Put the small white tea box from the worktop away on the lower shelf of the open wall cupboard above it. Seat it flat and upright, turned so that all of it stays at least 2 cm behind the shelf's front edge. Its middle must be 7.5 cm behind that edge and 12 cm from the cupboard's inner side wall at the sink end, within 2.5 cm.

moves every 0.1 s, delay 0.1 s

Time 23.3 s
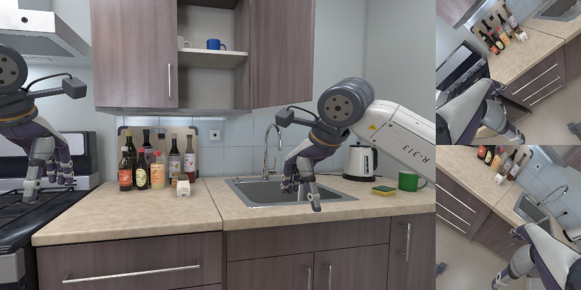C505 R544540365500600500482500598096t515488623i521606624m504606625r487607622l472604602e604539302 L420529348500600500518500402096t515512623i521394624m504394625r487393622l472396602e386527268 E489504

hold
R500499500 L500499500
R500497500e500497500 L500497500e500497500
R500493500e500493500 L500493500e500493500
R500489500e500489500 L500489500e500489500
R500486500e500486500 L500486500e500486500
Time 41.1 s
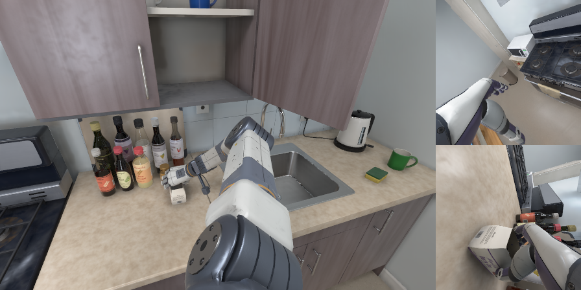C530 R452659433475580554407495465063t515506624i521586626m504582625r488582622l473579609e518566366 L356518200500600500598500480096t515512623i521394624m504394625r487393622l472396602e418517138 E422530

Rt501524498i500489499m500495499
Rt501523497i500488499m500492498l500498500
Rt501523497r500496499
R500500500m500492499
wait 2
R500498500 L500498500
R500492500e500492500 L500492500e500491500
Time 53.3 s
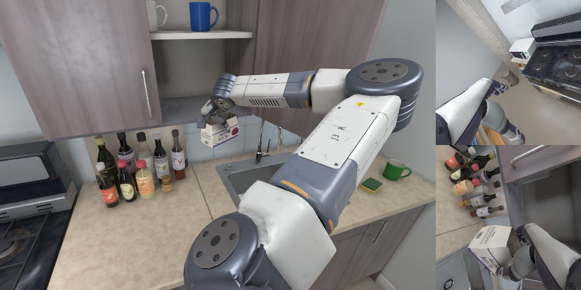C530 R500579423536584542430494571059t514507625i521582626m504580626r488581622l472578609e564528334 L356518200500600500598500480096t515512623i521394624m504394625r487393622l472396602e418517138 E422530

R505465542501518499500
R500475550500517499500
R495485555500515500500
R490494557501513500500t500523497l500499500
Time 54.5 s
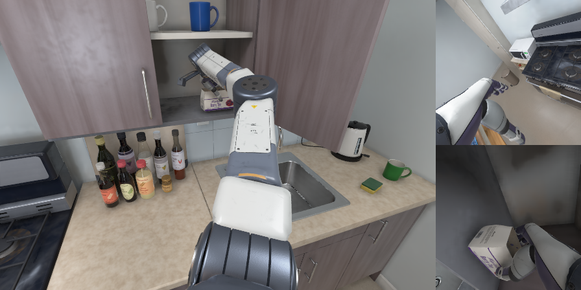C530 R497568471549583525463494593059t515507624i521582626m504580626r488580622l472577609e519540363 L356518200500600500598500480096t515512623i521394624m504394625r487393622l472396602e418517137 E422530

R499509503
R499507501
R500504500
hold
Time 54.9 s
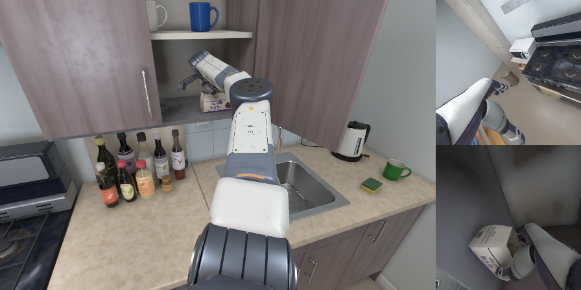C530 R496571472550583526462493592059t515507624i521582626m504580626r488580622l472577609e518541364 L356518200500600500598500480096t515512623i521394624m504394625r487393622l472396602e418517138 E422530

hold
Rt501520498i500490499
Rt500509500i500495500m500497500r500498500
Rt500499500i500501500m500501500r500501500
Rt500497500i500503500m500503500r500503500l500503500
Rt500496500i500505500m500505500r500505500l500505500
Rt501489500i500513500m500516500r500516500l500520497
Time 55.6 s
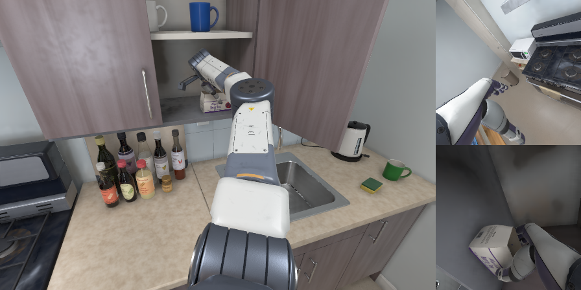C530 R496571472549583526462493592064t514505624i521585626m504583626r487582622l472579609e518542364 L356518200500600500598500480096t515512623i521394624m504394625r487393622l472396602e418517138 E422530

Rt501486500i500515500m500521499r500516499l500520496
Rt500492500i500511500m500514499r500513499
Rm500504500
R499495499t500502500m500498500
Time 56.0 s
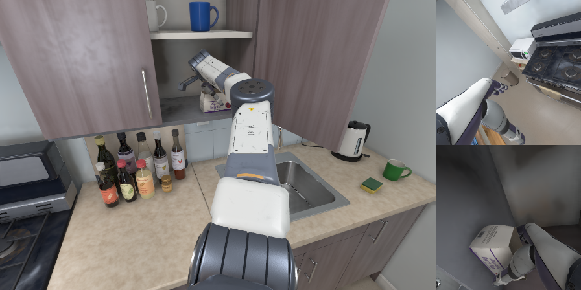C530 R497572472549583526462494592093t515492624i521599626m504601625r487598622l472598605e518542364 L356518200500600500598500480096t515512623i521394624m504394625r487393622l472396602e418517137 E422530

R499489499501500501500i500499500
R499481499502499501500
R498476499504499501500
R498476493505499501500e513489495
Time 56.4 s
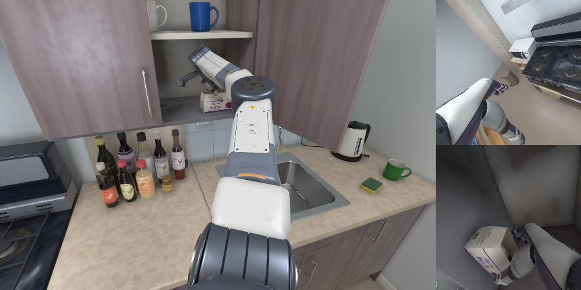C530 R496568472549583527462492592090t515494624i521599626m504599625r487600621l473598605e518540364 L356518200500600500598500480096t515512623i521394624m504394625r487393622l472396602e418517138 E422530

R499479486505499502500e524488492
R500482482505498502500e529486489
R501486478505499502500e531486486
R503492467506499502500e541486481
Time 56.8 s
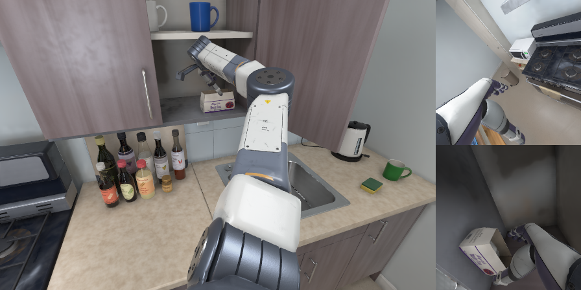C530 R495558467546582535460484590090t515494624i521599626m504599625r487600621l473598605e526535361 L356518200500600500598500480096t515512623i521394624m504394625r487393622l472396602e418517138 E422530

R504497458505499502500e546487476
R505500453503499502500e541485474
R504500452
R503499453
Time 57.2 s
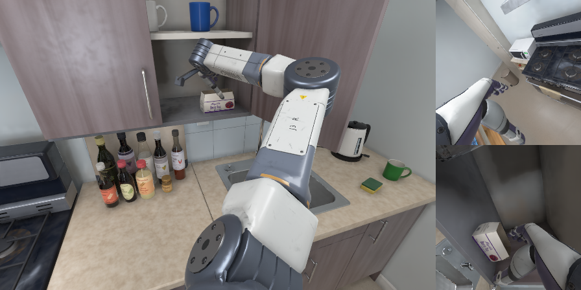C530 R497557450543580541459476588090t515494624i521599626m504599625r487600621l473598605e543529352 L356518200500600500598500480096t515512623i521394624m504394625r487393622l472396602e418517138 E422530

R502499456
R502499463
R502499473
R501499486
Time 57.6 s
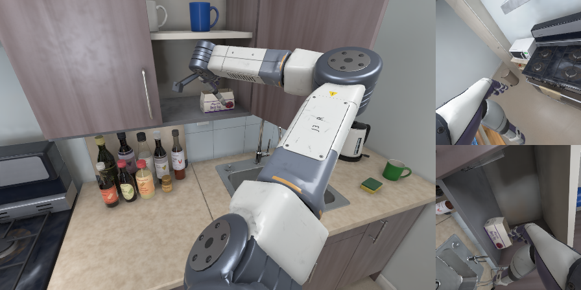C530 R498556434543580541459476588090t515494624i521599626m504599625r487600621l473598605e553525343 L356518200500600500598500480096t515512623i521394624m504394625r487393622l472396602e418517138 E422530

R500500496
hold
hold
hold
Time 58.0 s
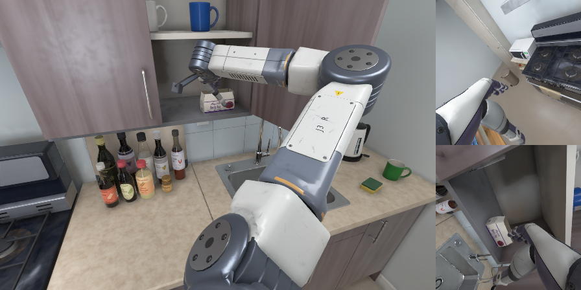C530 R498556431543581541460477589090t515494624i521599626m504599625r487600621l473598605e554524341 L356518200500600500598500480096t515512623i521394624m504394625r487393622l472396602e418517138 E422530

hold
hold
R500499499
hold
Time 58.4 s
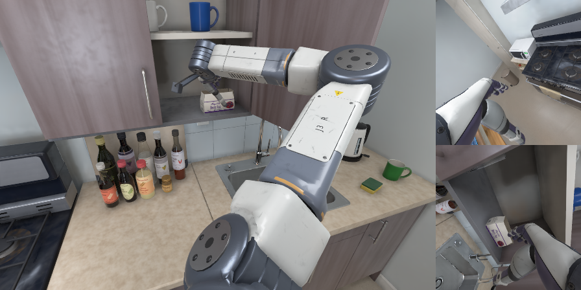C530 R498556431543581540460477589090t515494624i521599626m504599625r487600621l473598605e554524341 L356518200500600500598500480096t515512623i521394624m504394625r487393622l472396602e418517138 E422530

hold
hold
hold
hold
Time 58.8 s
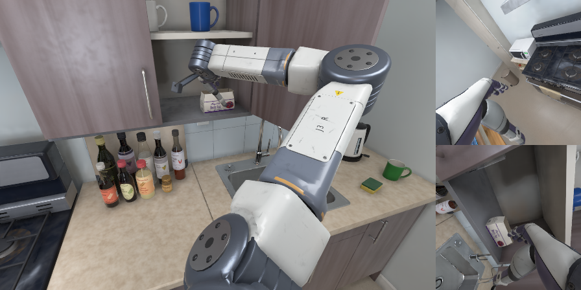C530 R498556431543581540460477589090t515494624i521599626m504599625r487600621l473598605e554524341 L356518200500600500598500480096t515512623i521394624m504394625r487393622l472396602e418517138 E422530

hold
hold
hold
hold
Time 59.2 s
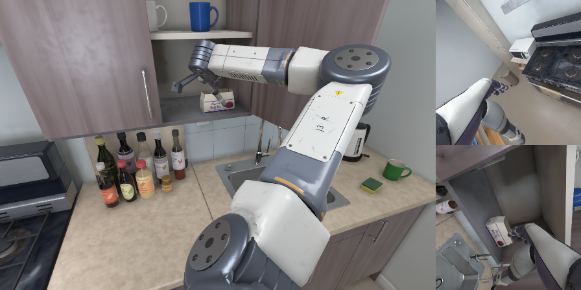C530 R498556431543581540460477589090t515494624i521599626m504599625r487600621l473598605e554524341 L356518200500600500598500480096t515512623i521394624m504394625r487393622l472396602e418517138 E422530

done
